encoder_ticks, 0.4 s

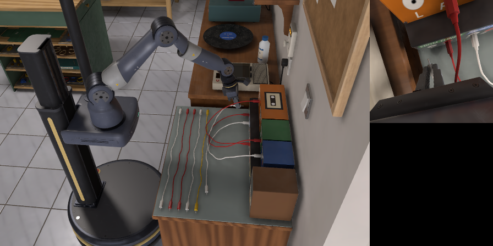R joints -21 59 67 -10 38 27, 645 204 53, 31 1 -95, 2 -100 0, 12. Torso joints 476. Base. Camera 614 -1123 1154, -13 72 -68, 99 13 -5
1805,2718,2805,1937,2481,2354,12,476,0,0,2048

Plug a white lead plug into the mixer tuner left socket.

1825,2740,2779,1941,2484,2343,0,476,0,0,2048
